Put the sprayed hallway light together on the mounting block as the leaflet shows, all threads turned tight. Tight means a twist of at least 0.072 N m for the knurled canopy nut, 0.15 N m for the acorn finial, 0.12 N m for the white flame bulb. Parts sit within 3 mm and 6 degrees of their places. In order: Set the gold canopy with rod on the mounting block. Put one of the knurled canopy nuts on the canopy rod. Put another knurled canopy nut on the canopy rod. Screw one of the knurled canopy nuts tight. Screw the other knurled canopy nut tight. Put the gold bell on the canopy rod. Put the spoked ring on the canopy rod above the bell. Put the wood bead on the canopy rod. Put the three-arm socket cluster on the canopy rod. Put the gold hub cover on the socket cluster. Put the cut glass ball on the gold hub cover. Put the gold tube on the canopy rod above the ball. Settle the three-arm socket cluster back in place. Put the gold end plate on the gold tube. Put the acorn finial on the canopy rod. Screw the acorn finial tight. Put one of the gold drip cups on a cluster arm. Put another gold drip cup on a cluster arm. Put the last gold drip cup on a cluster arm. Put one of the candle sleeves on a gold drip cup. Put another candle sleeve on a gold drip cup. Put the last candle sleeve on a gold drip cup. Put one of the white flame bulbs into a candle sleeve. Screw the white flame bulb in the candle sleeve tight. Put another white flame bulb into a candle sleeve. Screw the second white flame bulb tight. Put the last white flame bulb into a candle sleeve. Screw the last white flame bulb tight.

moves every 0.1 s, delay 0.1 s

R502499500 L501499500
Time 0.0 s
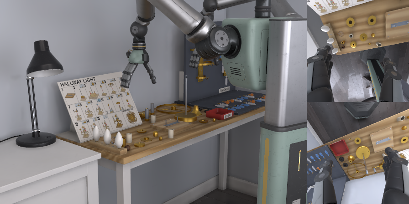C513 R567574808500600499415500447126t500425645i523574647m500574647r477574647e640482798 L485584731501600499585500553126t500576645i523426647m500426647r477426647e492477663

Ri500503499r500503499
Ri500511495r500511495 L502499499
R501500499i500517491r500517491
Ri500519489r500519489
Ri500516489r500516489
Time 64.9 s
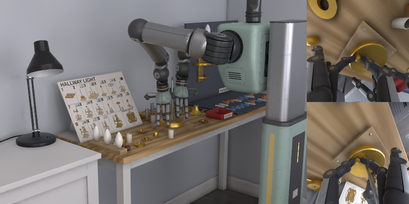C513 R532637797489599488524491403013t500484644i523584643m500514647r477587641e603541834 L517638779511599513516486598013t500517645i523411640m500486645r477420645e487525711

R501499499505456505500t500499500i500500501 L501499499495456494500t500501500
R501499500506447506500t500499500i500502499m500501500r500499501 L501499499494447493500t500501500m500500499
R500500500506445506500t500497500i500504498m500503500r500502499 L500500499494445493500e496514496
R500499499506444506500r500502499e495486497 L500500499494444493500
R501499499506445506500t500498500i500503498m500503500r500503498 L501499500494446493500m500500501
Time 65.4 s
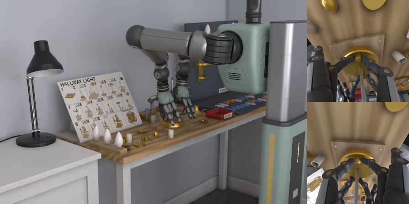C513 R532637797489599488592505462018t500481644i523587641m500516647r477589640e601535833 L517638779511599512430499571015t500518645i523411640m500486645r477420644e485532708

R501498500506445507500i500508494r500507495 L501499500495445493500
R501499500506449506500i500509493r500506496 L500499499495449493500
R500499500504468504500i500510492r500505496 L500499499496468496500
Ri500509493r500505496 L501499499498488498500
R501500499500498500500r500507494 L501499500500498500500
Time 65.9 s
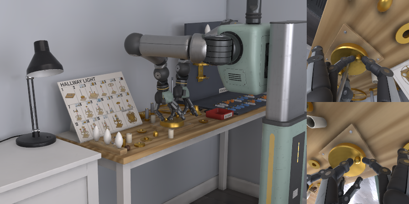C513 R532637797489599488594514530021t500480644i523599632m500518647r477596635e600530832 L517638779511599512401510510015t500518645i523411640m500485646r477420644e484539707

Ri500504497r500506494e498498499 L501500499
R501499499r500504496
hold
Rt500501501m500498500r500502499 Lt500499500i500486489m500500501r500477485
Rt500504501m500495500
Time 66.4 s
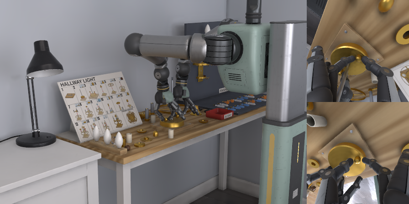C513 R532637797489599488594514531021t500480644i523603629m500518647r477602629e600529832 L517638779511599512401510510015t500518645i523410640m500485646r477419644e484539707

R501499499500501500500 L501499499500501500500t500496499i500491492m500505499r500485490
R501499499500503500500t500501500m500498500 L501499499500502500500t500492498i500501500m500511496r500501501
R501500499499507500500t500504498i500499501m500494497r500499501 L501499499501507501500t500491496i500506505m500513494r500506505
R501500499497525497500t500507497i500496503m500490496r500496504 L501499499503525503500i500506505m500511495r500507506e503491504
R501499499495544495500t500509496i500493506m500487494r500493506 L501499499505544506500t500491497i500506505m500512496r500506505
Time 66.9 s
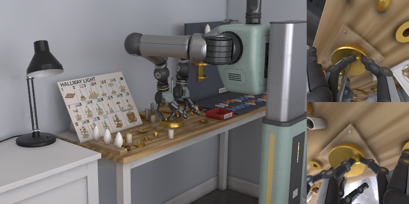C513 R532637797489599487598513514012t500483645i523601631m500512646r477602630e600531832 L517638779511599512404507526011t500517644i523404635m500488645r477405635e484537707

R500499499494553494500i500494505m500488495r500493506 L500499499506554507500i500507505m500511496r500505504
R501499499494554494500t500509497i500494505m500487495r500494505 L500499499506554507500t500490497i500507504r500504503
R501499499494555494500i500494505r500494505e501512501 L501499500506555507500i500506504e505483506
R500499499494555493500i500494504r500494504 L501499500506555508500t500491497i500506504
R500498499494555493500r500495503 L501498500506555508500t500492497i500506504m500510496
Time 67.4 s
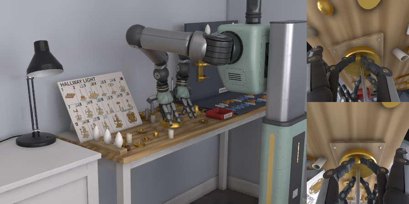C513 R532637796489599488565498424011t500484644i523591638m500512646r477592638e602538834 L517638779511599512471491595011t500516645i523413641m500488646r477410640e486528710

R501499499494552494500i500496502r500496502 L501499500506551507500t500493498i500503502m500509497
R501499499497533497500i500495503r500495503 L501499500504532504500m500508497
R501499499499511499500i500494503r500494504 L501499500502511501500t500494498i500499499m500507498
R501499499i500494503m500486494r500494503 Li500498499
L501499499500500500500t500495498m500506498r500499499
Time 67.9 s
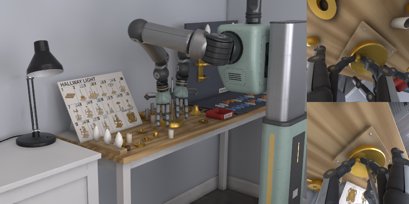C513 R532637797489599488520490402011t500485644i523583643m500513646r477584643e603542834 L517638779511599513521485597011t500516645i523415643m500487646r477411640e487525711

Rt500507498i500495502m500487494r500499500 Lt500496498i500498499m500505498
Rt500505498i500497501m500490496r500499500 Lt500497499i500498499m500504499r500498499
R501499499500498500500t500502500i500501500m500497499r500501500 L501499499500498500500t500499500i500500499m500501500r500498499
R501499499501493501500t500499500i500503499m500501500 L501499499500492499500t500501500i500501501m500500501
R501499499503474503500e496492500 L501499499498474497500m500499500
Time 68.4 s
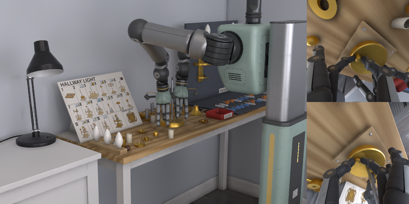C513 R532637797489599488524491403013t500484645i523582643m500514647r477583643e603541834 L517638779511599513516486598013t500517645i523414642m500486647r477411640e487525710

R501499499505456505500t500499500 L501500499495456494500t500501500
R501499500506447506500t500499500m500501500 L501500500494447493500t500501500m500499499e495515496
R501500500506445506500 L500500499494445493500t500503500m500497500
R500499499506445506500t500499500e496486498 L501499499494445493500
R500499499506445507500 L501499499494445493500i500496497m500498500r500497498
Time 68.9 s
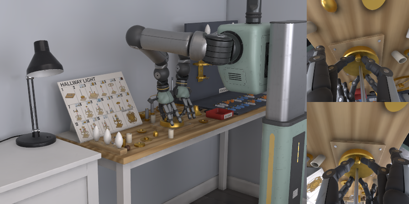C513 R533637797489599488588504452016t500482645i523582643m500515647r477583643e602536833 L517638779511599512438497578018t500519645i523414642m500484646r477411640e485531709

R501499500507445507500t500500499 L501499499494445493500i500493495r500494496e498515498
R501499500506449506500i500506496m500502500r500505497 L500499499495449493500i500492494m500499500
R501499500504467504500t500501500 L500499500497467496500i500490493r500495496
Ri500505497 Li500490492r500496497
R501499499500498500500 Li500492494r500496497
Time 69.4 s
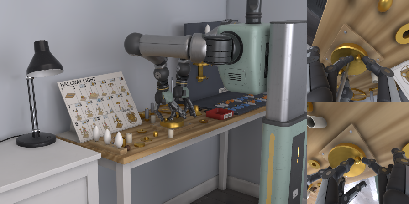C513 R532637797489599488594515531018t500482644i523587640m500517647r477587641e600530832 L517638779511599513401510509021t500520645i523402633m500482646r477407637e484539706

L501500499500500500500r500496497
Li500496497r500496496
Rt500499500i500514490m500497499r500515488 Lt500497499m500501500r500494494
R500499499500501500500t500501500r500515489 L501499499500501500500t500494499m500504500
Rt500504498i500508494m500492497r500510493 Lt500494500
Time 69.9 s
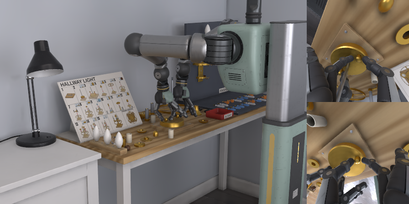C513 R532637797489599488594514530016t500481645i523599633m500515646r477598633e600530832 L517638779511599512401510510018t500519645i523399630m500483646r477403634e483539706

R501499499500502500500t500508497i500498501m500488495r500496503 L501499499500502500500t500499500m500501500
R501499499499507499500t500509497i500494505m500487495r500494505 L501499499501507501500t500498499i500500499m500504499r500496496
R501499499497525497500i500494505r500494505 L501499499503525503500t500494497i500502502m500508496r500499499e502492503
R500499499495544495500i500494505r500493505 L501499499505544506500t500491496i500505504m500512495r500502502
R501499499495552494500i500494505e503512503 L501499500506552507500i500506505r500504503
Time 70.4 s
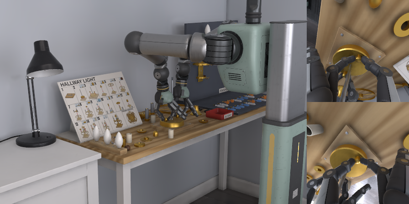C513 R532637797489599487599510495011t500484644i523594636m500512645r477594637e601533833 L517638779511599512410504544011t500516644i523402634m500488645r477404635e484535707

R501499499494555494500r500495503 L501499500506555507500t500491497i500507505m500511496r500505503e505485507
R501499499494555494500i500497502m500488495r500495503 L501498499506555507500i500506505r500505503
R500499499494555494500i500497502r500494503 L501498499506555508500i500505503r500506504
R500499499494555494500 L501499499506555508500i500504502r500507504
R500499499494551494500t500508498r500495503 L501499500506551507500e507485507
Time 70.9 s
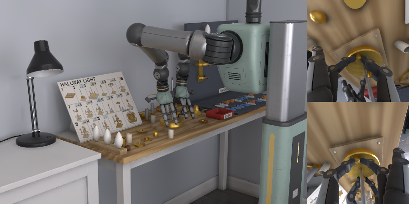C513 R532637796489599488556496417011t500484644i523589640m500513646r477585642e603538834 L517638779511599512482490598011t500516645i523412640m500488645r477411640e486529709

R501499499496532496500m500487495r500495503 L501499500504532504500t500490496i500498498r500505503
Lr500505502
Rr500498501
R501499499500500500500
Lr500503501
Rt500505498m500490496 Lt500493497i500496497m500508497r500502501
R501499499500498500500t500502500m500496499 L501498499500498500500t500498499i500499499m500503499r500500501
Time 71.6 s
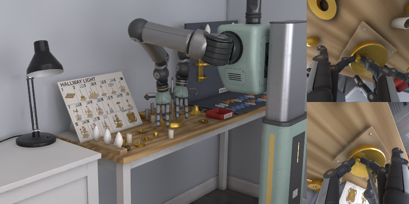C513 R532637797489599488520490402011t500485644i523587641m500513646r477580645e603542834 L517638779511599512521485597011t500516645i523416643m500488645r477421644e488524711

R501499499501493501500t500499500m500501500 L501498499499493499500t500501500i500499500m500499500r500498499
R501499499503474503500e496491499 L502499499498474496500r500499499
R501500499505456505500t500499500 L501499499496455494500t500501500
R500499499506446506500t500499500m500501500 L501499499494446493500
R501500499506445506500m500501500 L500500499494445493500t500501500i500496498m500499500r500495498
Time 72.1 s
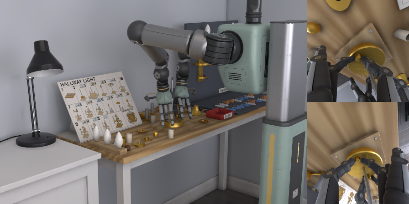C513 R532637797489599488562497421014t500483645i523587641m500515646r477580645e602538834 L517638779511599513475490596014t500518645i523416643m500486645r477420644e486529709

R500499500506445507500e496486497 L500500499494445493500m500499500
R501499500506445507500t500500499 L500499499494445493500e497515497
R501499500507445506500 L501499499494445493500m500501500
R501499499506449506500i500504497m500501500r500506497 L501499499495449493500m500501500
R500499499504468504500 L500500499497467496500i500497498r500499499
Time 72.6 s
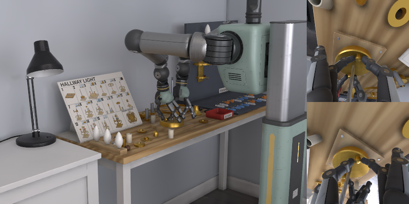C513 R532637797489599488599511502016t500482644i523587641m500515647r477580645e600531832 L517637779511599512408505538016t500519645i523414642m500485645r477416642e484536707

R501499499501488501500r500505497
R501499500500498500500t500500501i500503498r500504497
Ri500506496m500501500r500509494 L501499500500500500500
hold
Ri500509492m500498500r500514489 Lt500498500i500485488m500499501r500483488
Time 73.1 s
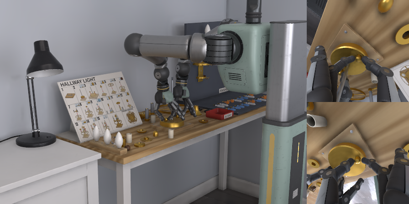C513 R532637797489599488594514531017t500482645i523593637m500516647r477588640e600530832 L517638779511599513401509509016t500519645i523414642m500486645r477415641e483539706

Rm500499500 L501500499500501500500t500499500i500484487
R501499499500501500500t500504499i500504496m500494498r500506495 Lt500495499i500487490m500505499r500489492
R501499499500502500500t500508498i500501499m500489496r500497503 L501499499500502500500t500492497i500496496m500511496r500502502
R501500499499507499500t500510496i500497502m500486494r500495504 L501499499501507501500t500491497i500502502m500513495r500506505e501495502
R501499499497525497500i500495504m500488495r500494505 L501499499503525503500i500506505r500506505
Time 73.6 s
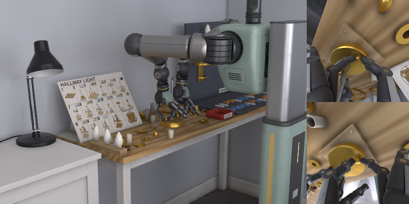C513 R532637797489599488595514528012t500484645i523597634m500513646r477599632e600530832 L517638779511599512401509512012t500516644i523402633m500487646r477402633e484538706

R501499499495544495500t500509496i500496503m500488495r500494505 L501499499505544506500t500491497i500506505m500512495r500507505
R501500499495553494500t500509497i500497502r500493505 L501499499506553507500i500507505r500507504
R501499499494556494500e502513502 L501498499506556508500i500504503r500507504e504484505
R501499499494555494500r500494504 L501499499506555508500m500511496r500507504
R501499499494554494500t500508497i500501499r500493504 L500499499506554507500t500490496i500502501r500507504
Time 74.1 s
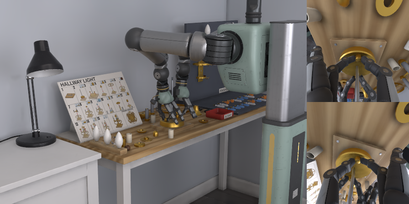C513 R532637797489599488584503446011t500485644i523588641m500513646r477590639e602537833 L517638779511599513443496582011t500516645i523410639m500488645r477412640e485531708

R500499499494555493500 L500498499506555507500i500501501r500507504e506483506
R500500499494552494500 L501499499506552507500r500507503
R501499499496533496500i500503498m500487494r500496502 L501499499504533505500t500491496i500502501m500510496
R501499499 Li500501501
Rr500496502
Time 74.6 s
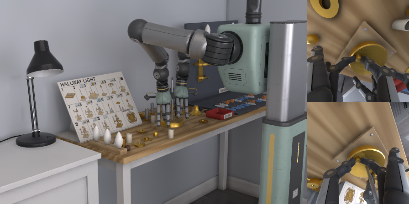C513 R532637797489599488520490403011t500485644i523585643m500513646r477582643e603542834 L517638779511599513520485597011t500516645i523412641m500488645r477422645e487525710

R501499499500500500500 L501499500500500500500i500502501
Lt500490496i500501500m500511496
Rt500505498i500503498m500489496 Lt500493497i500499499m500508497
R501499499500498501500t500502500i500501499m500496499r500501500 L501499499500498500500t500498499i500498499m500503499
R501499499501493501500t500499500i500501500m500501500 L501499499500493499500t500501500i500499500m500501500
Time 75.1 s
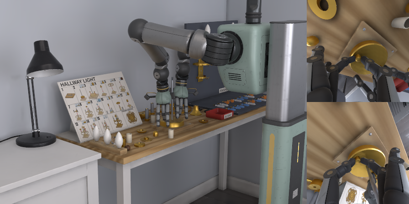C513 R532637797489599488520490403011t500485644i523585642m500513646r477580645e603542834 L517638779511599512521486597011t500516645i523413641m500488645r477422645e487525711

R501499499503474503500i500501500e496491499 L501499499498474497500m500499500
R501500499505455505500t500499500 L501499499495455494500t500501500
R500499499506447506500t500499500m500501500 L501500499494447493500t500501500m500499500
R500499499506446506500t500499500i500503498m500502500r500502498 L500500499494445493500t500502500i500499499r500498499
R500499499506445507500e495486497 L500499499495445493500e496515495
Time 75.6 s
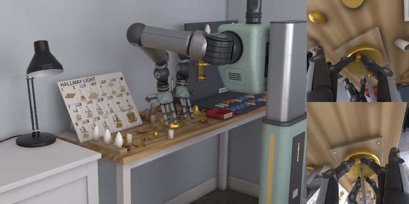C513 R532637797489599488576500435015t500483644i523584643m500515646r477581644e602537833 L517638779511599512455494589015t500518645i523412641m500486646r477422645e485532708

R501499499507444507500 L501499499495445493500
R501499500507444507500i500503498 L501499499494445492500
R501499500506449506500r500501500 L500499499494448493500i500492495m500499500r500493497e497513498
R501499500503467503500 L500499500496467496500r500491496
R501499499501488501500 L501499500499488499500i500487491m500498500r500486492
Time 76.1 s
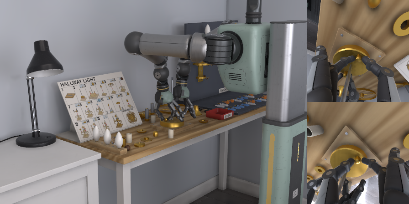C513 R532637797489599488595514526017t500482644i523585643m500517646r477583643e600530832 L517638779511599512401509514017t500519645i523412641m500485646r477417642e484538707

Li500491493m500498501r500487492
Li500495496m500498501r500488491
Rt500499500i500516488m500499500r500519486 Lt500499500i500492493m500500501r500491492
Ri500518486m500499500 L501500499500501500500t500498500m500501500
R500499499500501500500t500503499i500514489m500495498r500514490 Lt500497499i500493494m500505498r500496496
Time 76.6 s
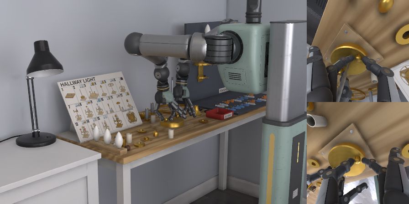C513 R532637797489599488594514530017t500482644i523591639m500516646r477592637e600530832 L517638779511599513401509509019t500519645i523404635m500483647r477402633e483538706

R500499500500502500500t500507498i500505496m500490497r500500501 L501499499500502500500t500499500i500495495m500502500r500495496
R500499499500507499500t500509497i500498501m500487495r500494505 L501499499501507501500t500499500m500499500
R501499499497525497500i500495503 L501499499503525503500t500497499i500497498m500504499r500496497
R501499499495544495500t500508498i500495504m500489496r500494505 L500499499505544506500t500493498i500500499m500510497r500501501
R501499499494553494500i500498502r500493505 L501499500506553507500t500491497i500504503m500513495r500506505e505485507
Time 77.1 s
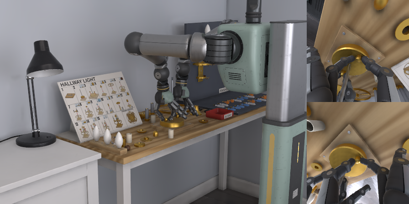C513 R532637797489599488598512514011t500484644i523592638m500513645r477595635e600531832 L517638779511599513404507527015t500518645i523401632m500485646r477399631e484537707

R501499499494554494500e502511502 L501499500506554507500i500506505r500507506
R501500499494555494500i500499500m500488495r500495503 L501499499506555507500t500490497i500506505m500512496r500507506
R500500499494555494500i500499501r500495503 L501499499506555508500i500507505r500507505
R500500499494555493500t500508497i500497502m500487495r500495503 L501499499506555508500i500506504
R500500499494551494500i500496502r500496502 L501499500505551507500i500506504r500504503
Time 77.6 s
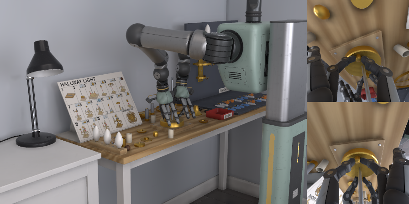C513 R532637797489599488556496417011t500485644i523589640m500513646r477587641e603540834 L517638779511599513481490598011t500516645i523409638m500488646r477409638e486527710

R501500499496533496500i500498501 L501499500504533504500t500491496i500506504m500511495r500504503
R501500499i500499501r500497501 Lt500493497i500505503m500511496r500503502
Ri500497501r500497501 L500500499m500510496r500501500
Ri500498501r500496502
Rt500506498i500501499m500490496 Lt500495498m500508497
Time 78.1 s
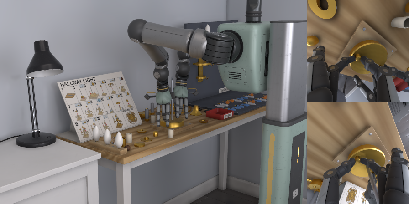C513 R532637797489599488520490403010t500485644i523584643m500513646r477581644e603542834 L517638779511599513520485597011t500516644i523416643m500487646r477415642e487525710

R501500499501498500500t500502500m500496499r500501500 L501500499500498500500t500498499m500503499r500497498
R501500499501493501500t500499500i500502499m500501500r500502499 L501500499499493500500t500501500i500499500m500499500r500497498
R501500499502477503500 L501500499497477497500
R501500499504461505500t500499500m500501500 L501500499496460494500m500499500
R501500499506452506500t500499500 L500500499495450493500t500501500m500499500
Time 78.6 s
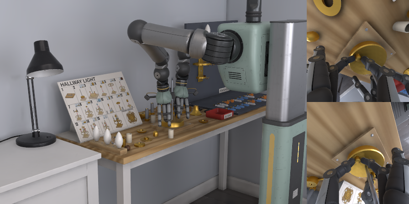C513 R532637797489599487543493410014t500484644i523586641m500515646r477581644e603540834 L517638779511599512496488599014t500517645i523414642m500486646r477417644e486528709

R500499499506451505500t500498500m500501500e494487498 L500500499495450494500t500502500i500499499m500498500
R500499499506450505500 L501499499494449493500e497513497
R501499499505455505500t500499499 L501499499495450493500i500497498m500499500
R501499499503472504500t500500499i500501500r500502499 L500499500495450494500i500497498
Ri500503498m500501500r500504498 L501499499495453494500i500493496m500499500r500493496
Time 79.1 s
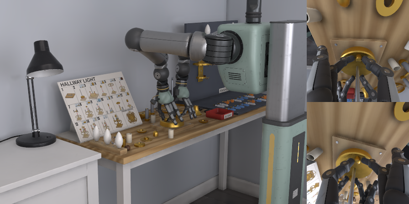C513 R532637797489599488596507473017t500482644i523586641m500516646r477582644e602535833 L517638779511599513417502555018t500519645i523416643m500484646r477417644e484536707

Rt500500501i500507495r500509495 L501499499497471496500i500493495
R501499500500500500500t500499501i500509494m500502500r500513492 L500500499499490499500i500494496r500492495
Ri500510492r500513491 L500499500500498500500i500495497r500494496
Ri500509493r500510492 Li500488491m500499500r500494496
Rt500499500r500507494 Li500491493r500495496
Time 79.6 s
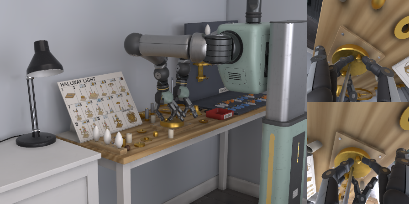C513 R532637797489599488597508477019t500481645i523595635m500517646r477594636e602535833 L517638779511599513403508522019t500519645i523413641m500483646r477410639e483539706

Rt500501500i500504496m500499500r500505495 L501500499t500499500i500488490m500501500r500489491
Rt500504500m500495500 L501500499500501500500t500496500m500504500
R501500499500501500500i500501499
Rt500504500m500495500 Lt500498500m500504500
Rt500499500m500498500r500501500 L501499499500501500500t500501500m500504500
